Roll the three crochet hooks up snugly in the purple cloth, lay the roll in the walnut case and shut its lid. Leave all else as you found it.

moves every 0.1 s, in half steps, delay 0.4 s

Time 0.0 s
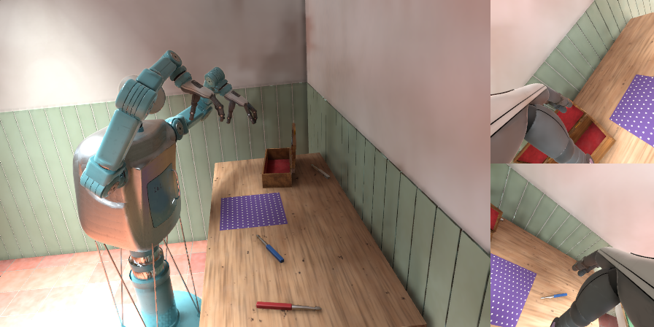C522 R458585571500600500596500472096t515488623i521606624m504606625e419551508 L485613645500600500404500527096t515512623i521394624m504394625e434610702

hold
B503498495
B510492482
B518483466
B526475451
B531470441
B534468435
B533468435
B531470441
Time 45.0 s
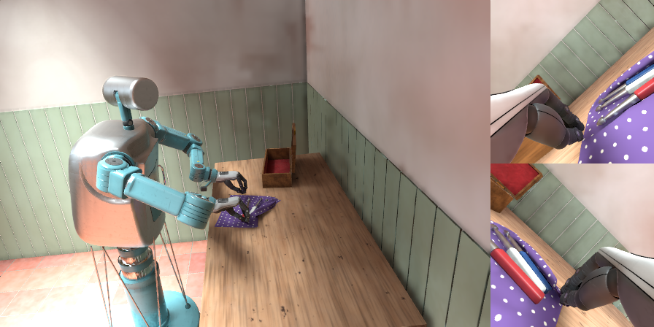C522 R483687565556583503583444503000t514539625i521550625m504548626e450637495 L482687622554584501416554499000t513460624i522451625m504450625e417651693

L580498474508536540500t500502500i499498499
L576502472507536538500
L565502475507530530500
L549502481507522523500i500501500
L525502490503512514500t501499500
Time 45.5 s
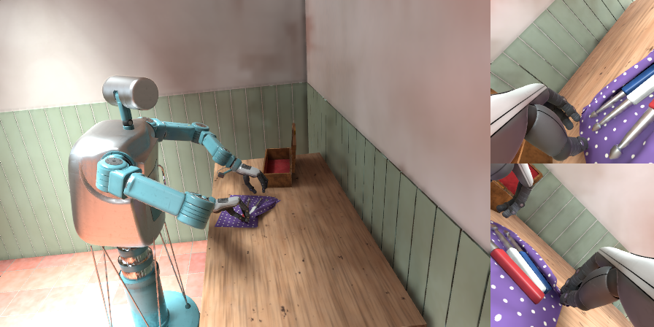C522 R483687565556583503583444503000t514539625i521550625m504548626e450637495 L498686618529596498408529525026t514474624i522431627m504435625e431636690

hold
hold
hold
hold
L499514497e501500498
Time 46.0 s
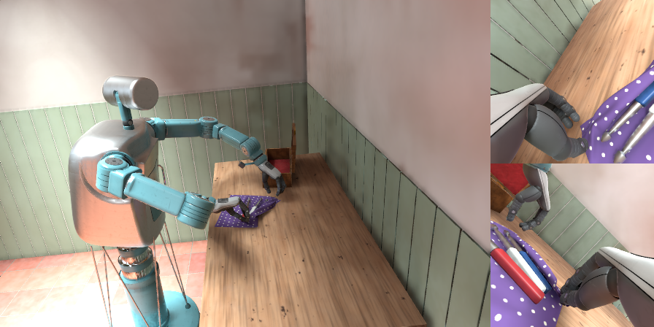C522 R483688565556583503583444503000t514539625i521550625m504548626e450637495 L515686612500600500414500551028t514475624i522432626m504432625e444626676

L498526496
L498526496
L498522499
L500518500
L500516500
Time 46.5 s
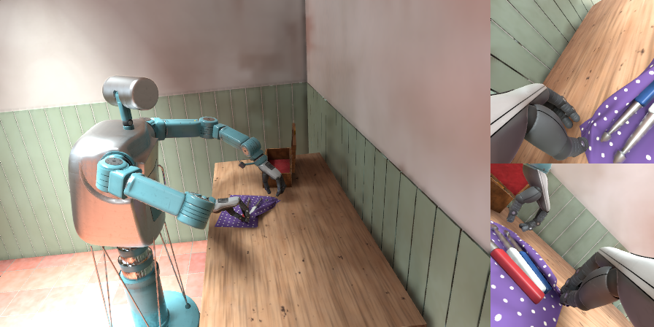C522 R483687565556583503583444503000t514539625i521550625m504548626e450637495 L514687612500600500414500551027t515474624i522432626m504432625e444626676

L500510500
hold
Li499500500
hold
hold
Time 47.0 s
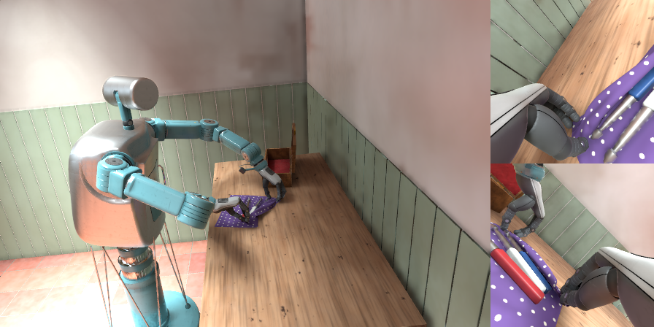C522 R483687565556583503583444503000t514539625i521550625m504548626e450637495 L514693611500600500414500551027t515474624i522432626m504432625e444629675

hold
L499504502i500501500m500501500
L496504502t500496500i500505500m500505500
L495504504
L495506504t500496500i500505500m500505500
L495506504t500496500i500506500m500505500
L495506504t500496500m500505500
L495506504t500496500i500506500m500505500
L495506504t500496500i500506500m500505500
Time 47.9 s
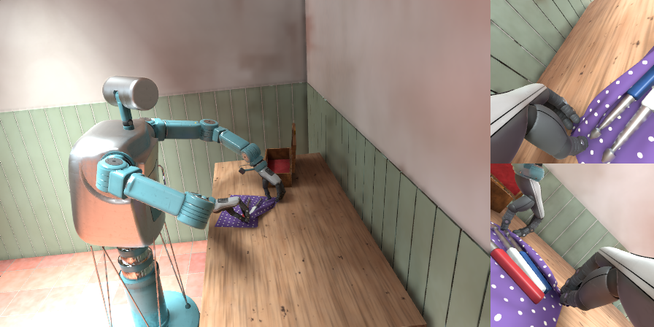C522 R483687565556583503583444503000t514539625i521550625m504548626e450637495 L514693611500600500414500551021t515472624i521436626m504436625e443629675

L495506504t500496500i500506500m500505500
L493506503t500496500i500507500m500505500
Lt500496500i500507499m500505500
Lt500496500i500507498m500505500
Lt500496500m500506500
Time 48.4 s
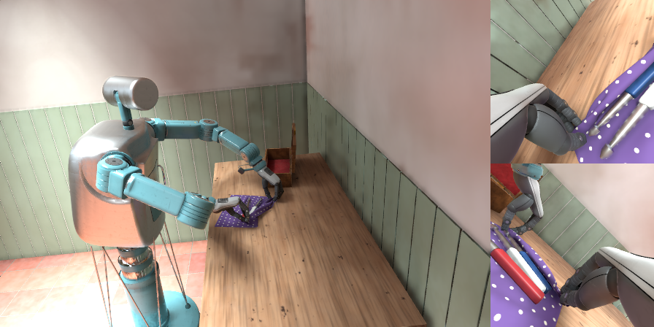C522 R483687565556583503583444503000t514539625i521550625m504548626e450637495 L513693612501600500414501551009t515467624i521443626m504443625e443629676

L498504503t500499499i500503499m500501499
L494498506500500500500t500493498i499507498m500502499
L490492508499498497500t501487496i499511496m501504498
L490484508500496496500t501483494i499512495m501505497
L490480508501494494500
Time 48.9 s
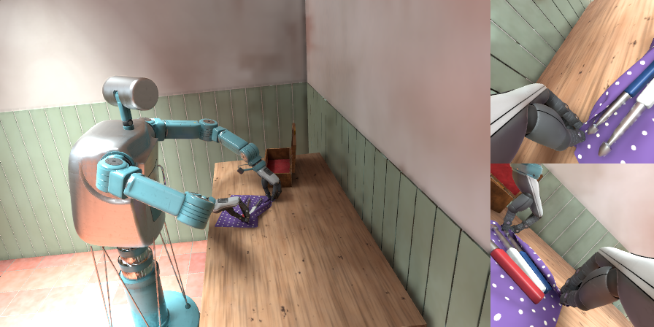C522 R483687565556583503583444503000t514539625i521550625m504548626e450637495 L512693612500600500414500551000t515463625i521449626m504450626e443629676

L490480508500494496500i498512495m500503498
L489484507500496496500
L492490505499498497500
hold
hold
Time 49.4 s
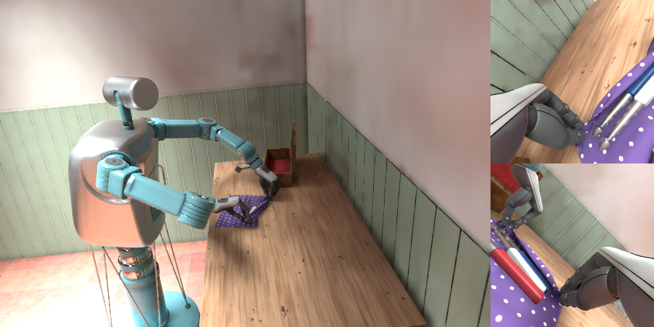C522 R483687565556583503583444503000t514539625i521550625m504548626e450637495 L510690614503600500413503548000t515462624i522450626m505452624e441629680

hold
hold
R499496502497504501500 L495494504497494493500
R499494502494506501500 L488488509495488485500
R499492502492508502500 L480486513492484479500
R501492503492508502500 L474488515490482478500
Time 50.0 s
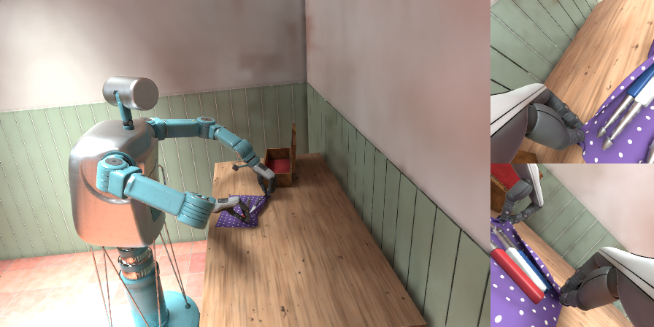C522 R483687565556583503583444503000t514539625i521550625m504548626e450637495 L509688615505600500412505547000t515462624i521449626m504452624e440628682

R501492503492508502500 L470490514489482476500e463524533
R499492502492510502500 L466492517490484475500
R497492501496512502500 L463496514490486475500
R494496501502514504500 L461500513490486475500
R494496501506512501500 L465500511491488476500
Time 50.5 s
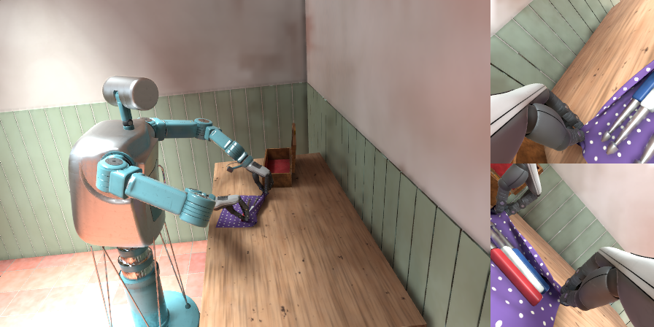C522 R483686565555583496583445502000t514539625i521550625m504548626e451637499 L505686617519598496409519536000t515462624i521449626m504452624e434632688

R496498500507512500500 L470500510493490481500
L482500506496494488500
hold
R500500500
hold
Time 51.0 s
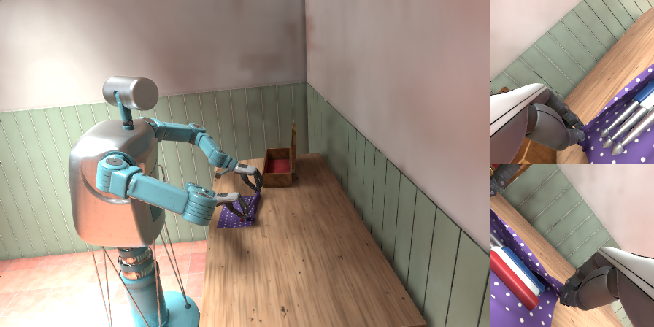C522 R482684565552585489585447494000t514539625i521550625m504548626e452639503 L497684620541591491412542521000t515462624i521449626m504452624e423640695

hold
hold
R490504501502496497500 L486506503500494496500
R479508503505494492500 L472510504500488488500
R475512503506494490500e496508502 L465514504500486486500
R476512504505494492500e497508505 L467514503500488486500
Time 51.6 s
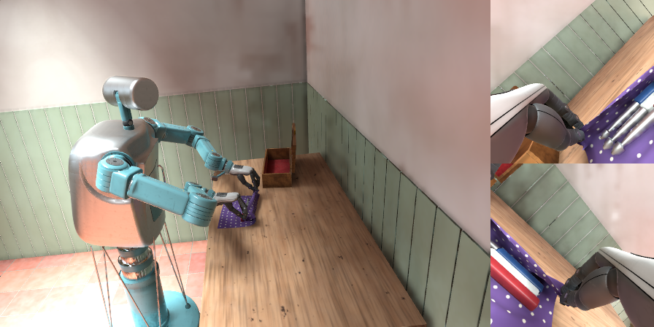C522 R482684565552585489584447490000t514539625i521550625m504548626e452640504 L495684621546588491414547518000t515462624i521449626m504452624e420642696

R478514505501494494500e493518503 L470516503498492487500
R478516505499496494500e487530502 L472516504497494489500
R481516504499498494500e478542498 L474516505498496492500
R483514501499500494500e472548492 L477516502498498492500
R489510498e479534492 L486510500499498494500
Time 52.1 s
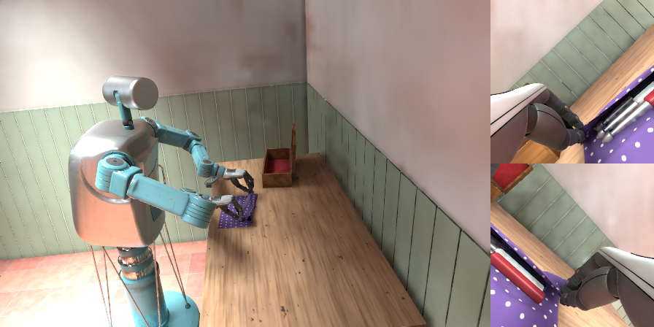C522 R477687566558581495581442492000t514539625i521550625m504548626e451642504 L488687622556583495418556510000t515462624i521449626m504452624e416648695

Re490512496
hold
hold
R500500500
hold
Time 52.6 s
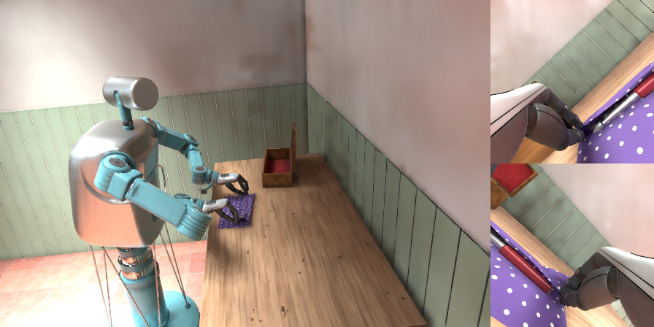C522 R473690567561579495579439493000t514539625i521550625m504548626e446651503 L482690623561579495421562507000t515462624i521449626m504452624e411653695

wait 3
Rt502513496i499493498m500496498 Lt502486495i499511496m500502499
Rt501504498i500501500m500504499e495508497 Lt501495497i499502498m500495500
R500502500t501493499i500513501m500514500 L500502500t500506499i500489500m500485501
R500502500t501487499i500518501m500518499 Lt500511500i499483500m500482501
Ri500518501m500515500 Lt501513501i500480500m500485501
Ri500510499m500509500 L500500500t500509501i500489500
Ri500503499 Lt500503500
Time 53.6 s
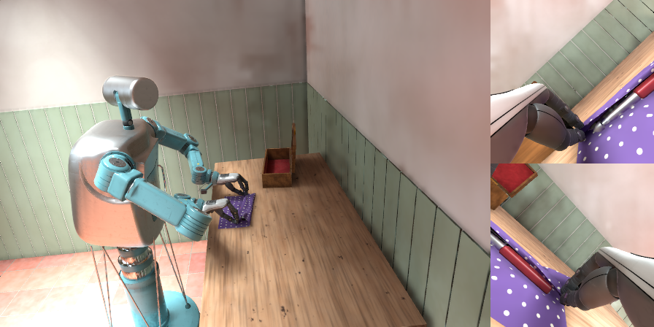C522 R473690567561579495579439493000t514539625i521549625m504548626e445652503 L482690623561579495421561507000t515462624i522450626m504452624e411653695

Rm500501500
hold
hold
R497498501500500504500e494506494 L497498501500500504500
R493496500500500514500e491508488 L492496502501500517500e513482506
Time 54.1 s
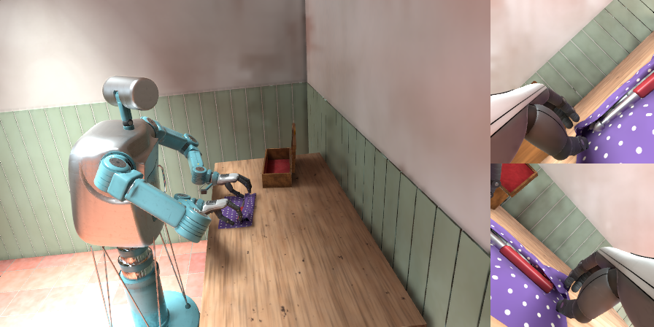C522 R473690567561579495579439493026t515526624i521567626m504568626e445652503 L483690623561579495421561507027t515474624i521432626m504432625e411653695

R487496499502500527500 L486494500503500533500
R483496501503500540500 L481494500504500547500
R478494501504500547500 L476492501503500552500
R477492502505500548500e501488487 L470490503503500544500
R476488501503500540500 L468484502503502533500
R468478502501500522500e511484505 L468476502502504520500
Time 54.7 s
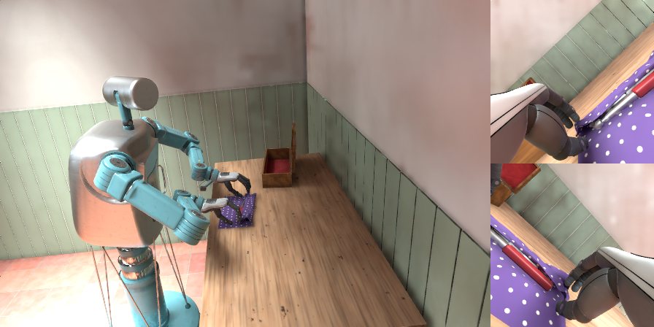C522 R471690567553585496585447493027t515526624i521567625m504568625e444653501 L481690623551586496414551507027t515474624i521432626m504432625e413650696

R468474502499494509500e521470504 L473474502502514513500
R483476501500478507500e519460481 L486478500503532514500
R498482499501466510500e507458455 L496486500505548515500
R506488499500456512500 L495492497507554516500
R507492500499450513500 L486498496505556515500
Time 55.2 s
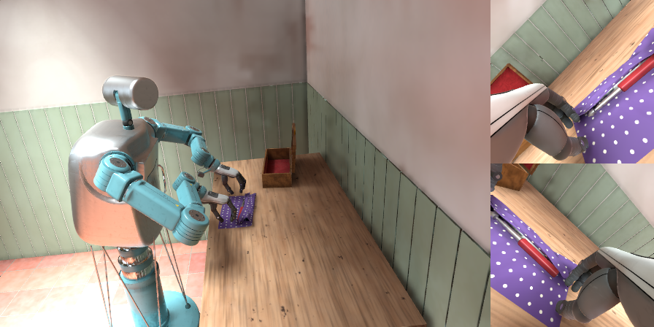C522 R463687567520598498598480492027t515526624i521567625m504568625e444651499 L472686623520598498402520509027t515474624i521432626m504432625e418642698

R504498500496450514500 L480504497504556512500
R503502499497450512500 L478508501505552510500e495470511
R500506500496450510500 L479508503506544506500
R496508500496452510500 L483506501502530504500
R493508500496460507500e495474478 L490506501501516503500
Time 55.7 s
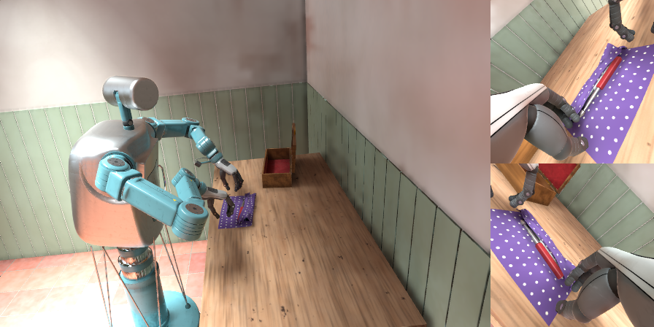C522 R461683567511599502597489524027t515526624i521567625m504568625e446640488 L468683623506600498413506548027t515474624i521432626m504432625e416632703

R494506501498474503500
R497502501499488502500 L500500500500500500500
hold
hold
hold
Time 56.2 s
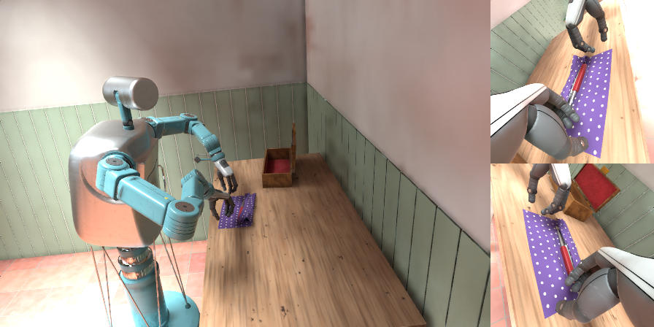C522 R460684567501600501578499562027t515526624i521567625m504568625e443632478 L463685623500600500433500575027t515474624i521432626m504432625e414628705

R500518500500496500500 L499516502
R501532503500494500500 L497532501500502500500
R501534503500494500500 L497534501
R501526503 L498528499
R500524500 L498524499
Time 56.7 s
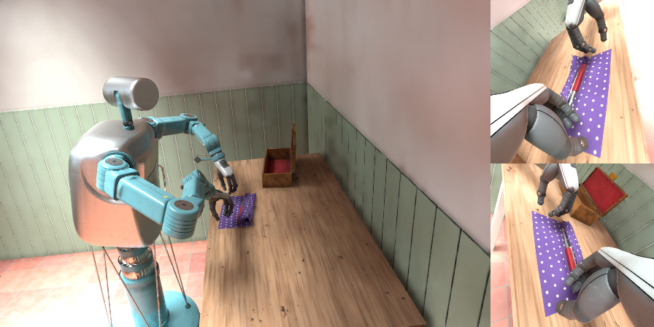C522 R460685567500600500575500567027t515526624i521567625m504568625e443631477 L463685623500600500433500575027t515474624i521432626m504432625e414628706

R500520500 L500520500
R500512500 L500512500
hold
hold
hold
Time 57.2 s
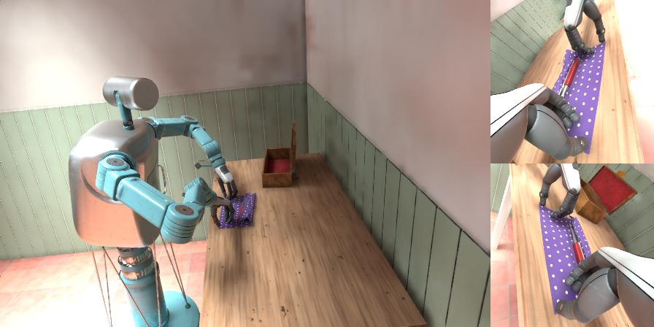C522 R460693568500600500572500569027t515526624i521567625m504568625e441635478 L463693623500600500434500575027t515474624i521432626m504432625e414631705

Ri500501500
R502504501t500505500i500495500m500495500 Lt500495500i500506500m500505500
R503504502 L503504499
R505504503m500495500 L504504498i500506500m500505500
R505504503t500505500i500495500m500495500 L504504498t500496500i500507499m500505500
R505504503t500505500i500495500m500495500 L503504499t500497500i500507499m500505500
R505506503t500506500i500495500m500495500 L503504499t500497500i500506500m500505500
R505506503t500506500i500495500m500494500 L504504498t500496500i500505500m500505500
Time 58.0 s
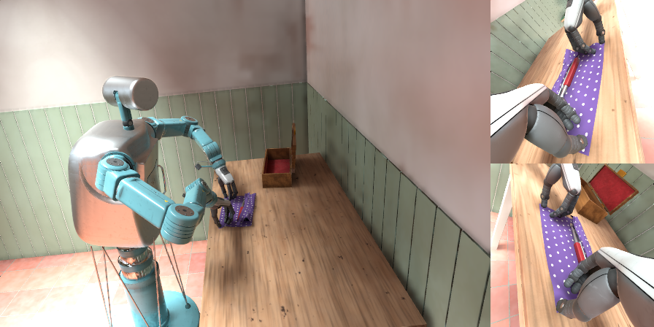C522 R460693568500600500572500569021t515528625i521563625m504563625e441636478 L463693623501600499434501575019t515470624i521436626m504436625e414631705

R505506503t500507499i500495500m500494500 L505504496t500496500i500505500m500505500
R507506504t500508499i500494500m500494500 L505504496t500496500i500506500m500505500
R507506504t500508499i500494499m500494499 L505504496t500495500i500505500m500505500
R505506503i500494499m500494499 Lt500494500i500506499m500505500
Rt500506500i500495499m500495500 Lt500494500m500506500
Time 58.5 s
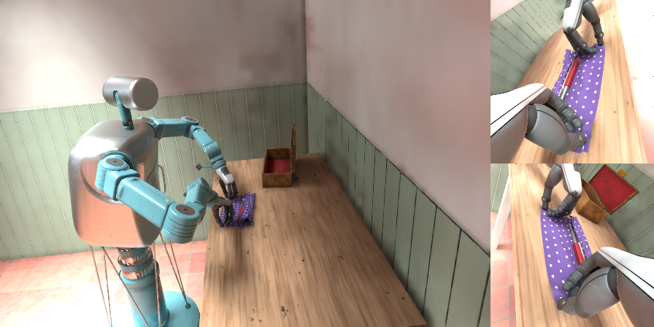C522 R461693569500600500572500569010t515531625i521556626m504556626e442636479 L464693622500600500434500575007t515466624i521445626m504443625e415632704

Rt500507499 Lt500493500i500503499m500505500
Rt501505499i500498500m500499500 Lt500492499
R504502500499500502500t501510497i499494498m500496498 L506500499501500503500t500491499
R510492499500500507500t501514495i499492497m500495497 L513490498500500507500t500493498m500502499
R516482501501500510500 L517480499499500509500t501491497i499505498m500503498
